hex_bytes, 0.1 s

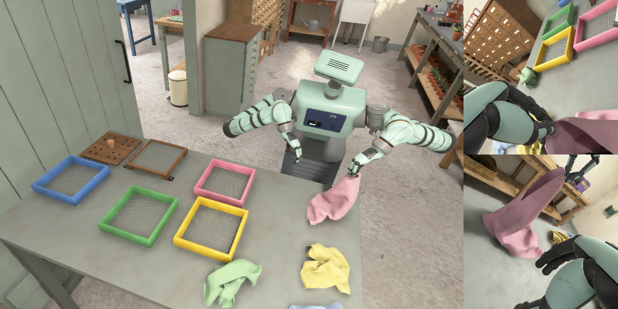R 286 715 872, 5 100 -9, 43 -10 -90, 50, tips 13 8 105, 18 71 106, 3 71 105. L 459 636 693, -5 100 -2, 90 5 44, 0, tips 16 -40 104, 17 -48 105, 4 -33 101. Base. Camera 858, 3 63 77, 100 -4 0

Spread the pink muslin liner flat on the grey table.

82582C81D8217F781E60F8008008008008008008008008007C57E78557F07FF801FFF800800800800800800800800800800800800
